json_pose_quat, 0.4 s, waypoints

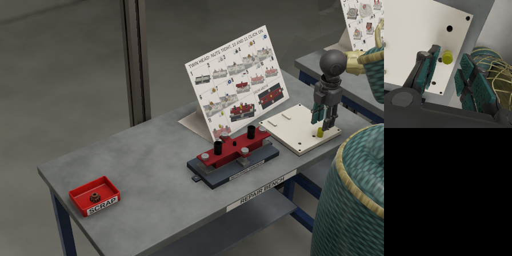R 495 -401 86, 0 0 -100, -99 11 0, 38. Base. Camera -318 967 1211, 59 -54 -60, -68 -73 0
{"arm": {"position": [0.495, -0.401, 0.086], "rotation": [0.001, 0.667, -0.745, 0.001], "gripper": 0.038}, "base": [0.000, 0.000, 0.000]}

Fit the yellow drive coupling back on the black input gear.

{"arm": {"position": [0.495, -0.401, 0.046]}}
